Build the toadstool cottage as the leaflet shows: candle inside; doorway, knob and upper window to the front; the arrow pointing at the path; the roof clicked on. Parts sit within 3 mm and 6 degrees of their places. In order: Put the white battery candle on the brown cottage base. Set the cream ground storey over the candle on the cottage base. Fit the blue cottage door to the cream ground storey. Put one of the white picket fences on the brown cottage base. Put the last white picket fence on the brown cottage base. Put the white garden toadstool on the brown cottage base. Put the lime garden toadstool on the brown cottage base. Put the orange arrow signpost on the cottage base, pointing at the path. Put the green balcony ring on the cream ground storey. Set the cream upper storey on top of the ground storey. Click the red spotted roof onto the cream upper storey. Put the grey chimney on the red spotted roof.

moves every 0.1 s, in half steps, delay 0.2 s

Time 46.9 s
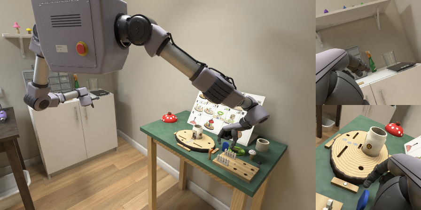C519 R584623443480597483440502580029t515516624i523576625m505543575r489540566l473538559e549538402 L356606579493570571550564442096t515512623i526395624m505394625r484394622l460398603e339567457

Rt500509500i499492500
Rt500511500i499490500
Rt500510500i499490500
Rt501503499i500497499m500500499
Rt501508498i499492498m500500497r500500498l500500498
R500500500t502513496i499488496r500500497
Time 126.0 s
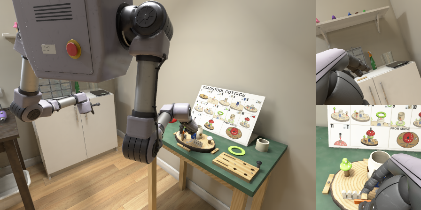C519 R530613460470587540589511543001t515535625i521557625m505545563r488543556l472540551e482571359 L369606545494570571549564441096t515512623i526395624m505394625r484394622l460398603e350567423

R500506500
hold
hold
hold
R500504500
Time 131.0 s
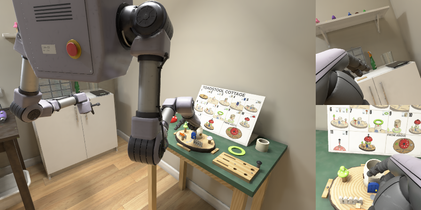C519 R532605458470587539589511544070t515489623i526604625m505544574r489540566l473537559e487570356 L369606545494570571549564441096t515512623i526395624m505394625r484394622l460398603e350567423

R573484483490494491500t500501500i500499500m500500501r500500501l500501500
R596488477485492486500r500500501l500500501
R612494474481492483500r500500501l500500501
R617502472481492481500
R617508470480490479500
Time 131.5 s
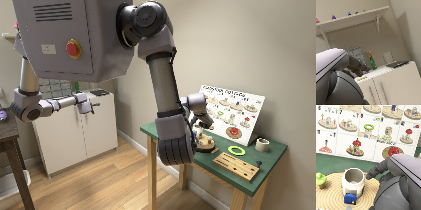C519 R552602452476593528587508548063t515494624i525599626m505544574r489540566l473538560e514565349 L369606545494570571549564441096t515512623i526395624m505394625r484394622l460398603e350567423

R615516471480490479500
R617520472480490479500
R614522473483492481500
R613524471485492482500
R599524474486494484500
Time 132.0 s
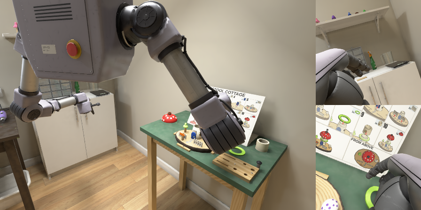C519 R583607444491599510584502554063t515493624i525600626m505544575r489540566l473538559e538552348 L369606545494570571549564441096t515512623i526395624m505394625r484394622l460398603e350567423

R585524477489494487500
R562518485492496490500
R540514488
R520506495499500496500
hold
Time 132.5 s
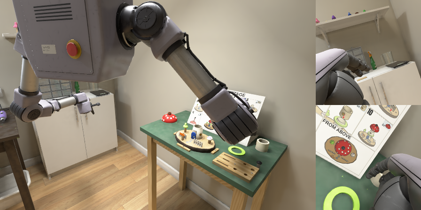C519 R602611438500600501581500558063t515493624i525600626m505544575r489540566l473538559e544549352 L369606545494570571549564441096t515512623i526395624m505394625r484394622l460398603e350567423

R498500501
hold
hold
hold
R499508503
R498518505
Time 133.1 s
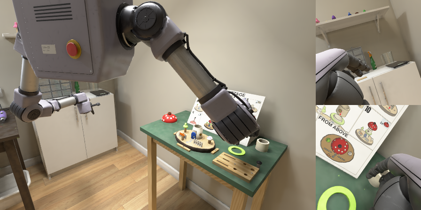C519 R603612438501600501581499558063t515493624i525600626m505544575r489540566l473538559e544549352 L369606545494570571549564441096t515512623i526395624m505394625r484394622l460398603e350567423

R493534511
R490546514
R489554517
R491554516
R493548511
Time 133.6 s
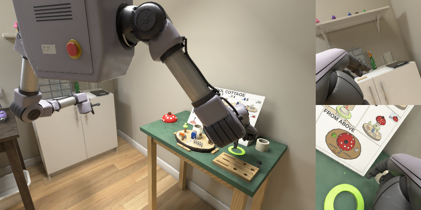C519 R601621440500600501581499558063t515493624i525600626m505544575r489540566l473538559e538556358 L369606545494570571549564441096t515512623i526395624m505394625r484394622l460398603e350567423

R496538506
R499528503
R501518502
R500510500
hold
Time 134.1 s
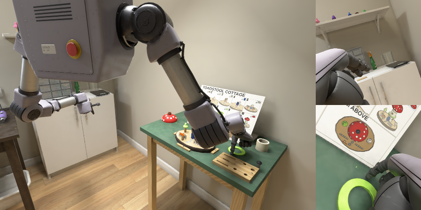C519 R601630442501600501581499558063t515493624i525600626m505544575r489540566l473538559e533561364 L369606545494570571549564441096t515512623i526395624m505394625r484394622l460398603e350567423

hold
Rt501505500i500496500
Rt500509500i499492500
R500502500t500512498i499490499
Rt500513493i499489495
R500504500t500508498i499493498
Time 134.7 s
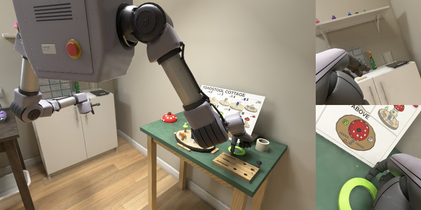C519 R601630442501600501581499558055t515499624i525594625m505544575r489540566l473538559e533561364 L369606545494570571549564441096t515512623i526395624m505394625r484394622l460398603e350567423

Rt501505503i499491503m500500499r500500499l500500499
Rt501509505i499485504m500500497r500500497l500500497
Rt502513504i499483503
R497504497t502514501m500500497r500500497
R497502497t502516500i499482500m500500497r500500497l500500498
